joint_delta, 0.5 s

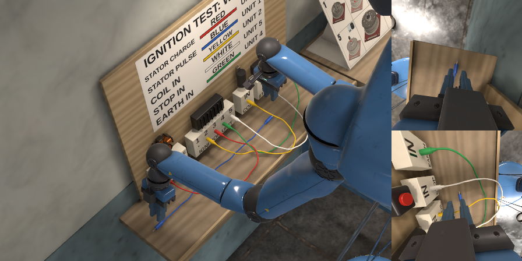R joints -8 22 89 -7 -107 94, 572 -176 975, 8 -10 -99, -100 -2 -7, 18. L joints 10 24 73 -16 -95 78, 574 366 919, 0 27 -96, 100 0 0, 18. Torso joints 780. Base. Camera -299 869 2397, 51 -41 -75, -73 -67 -12

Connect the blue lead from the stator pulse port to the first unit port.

R466485490414526520500 L498497492498511504500 B500500500
